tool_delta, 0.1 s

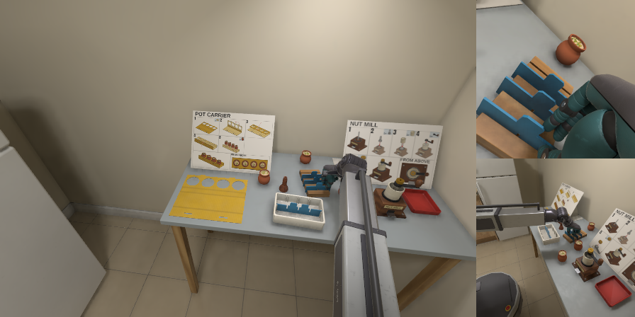R 400 719 740, -1 100 -1, -2 1 100, 13, tips 15 32 122, 24 61 123, 6 60 123, -9 31 79, -18 32 70. Camera 1577, 0 61 79, 100 0 0

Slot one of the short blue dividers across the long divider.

R500500513500500500491t500505500i500497499m500494500r500500500l500500500
